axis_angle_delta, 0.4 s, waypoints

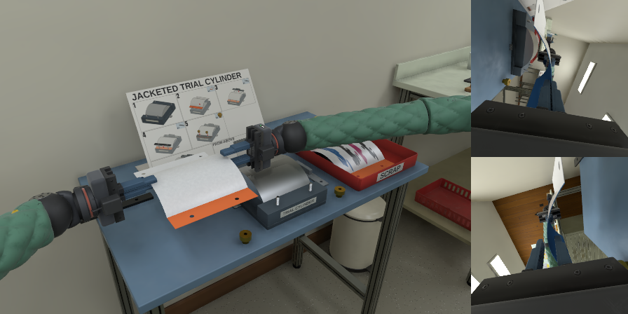R 771 -78 169, 8 100 0, -1 0 -100, 22. L 787 114 170, -8 -100 0, 1 0 100, 1. Base. Camera 150 355 597, 70 -52 -49, -60 -80 -2

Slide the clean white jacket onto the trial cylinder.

right position: -0.2 -1.5 0.0; rotation: 0.32 0.92 -0.24 0.1; gripper: 2.2
left position: 0.0 0.1 0.0; rotation: -0.88 -0.47 -0.08 0.2; gripper: 0.0
base: 0.0 0.0 0.0
